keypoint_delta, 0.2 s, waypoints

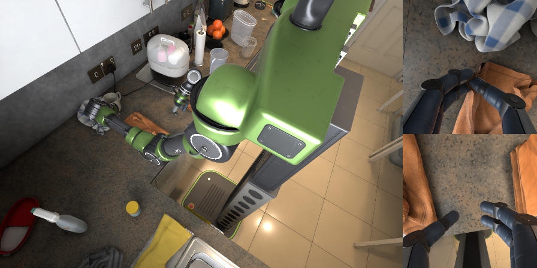R -45 881 709, -11 99 7, 62 1 78, 30, tips 0 -24 146, 12 23 147, -12 23 147. L -381 928 625, -6 100 3, 33 -1 95, 0, tips 0 7 145, 12 -4 147, -12 -3 146. Base. Camera 1903, 7 84 54, 100 -9 0

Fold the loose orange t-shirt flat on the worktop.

R499499499504501503498500497t500500500i500500500m500500500 L501496503500501501499501501t500472483i500523487m500521488 B500501500
